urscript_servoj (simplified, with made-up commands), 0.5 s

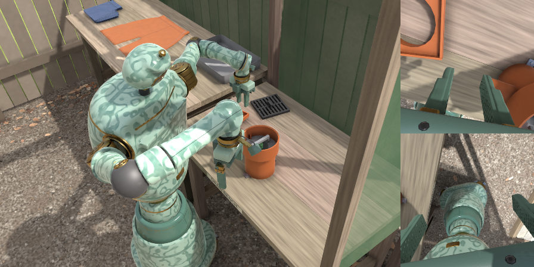R joints 134 31 -100 97 -98 117 -155, 442 -131 436, 0 0 -100, 0 -100 0, 110. L joints 116 115 -106 140 126 -119 -47, 242 437 221, 0 -1 -100, 92 -38 1, 34. Torso joints 321. Base. Camera 766 -787 1250, -40 63 -67, 89 45 -10
right: servoj([2.3357, 0.5457, -1.7463, 1.6984, -1.7062, 2.0496, -2.6987])
right: rq_move(0)
left: servoj([2.0321, 2.0055, -1.8484, 2.4389, 2.2057, -2.0717, -0.8116])
left: rq_move(175)
set_torso([0.321])
set_base([0.000, 0.000, 0.0000])

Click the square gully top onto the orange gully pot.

right: servoj([2.3342, 0.5448, -1.7473, 1.6979, -1.7073, 2.0482, -2.6983])
left: servoj([2.1540, 2.2973, -2.1575, 2.3176, 1.8359, -1.9596, -1.1388])
set_base([0.000, 0.000, -0.0004])
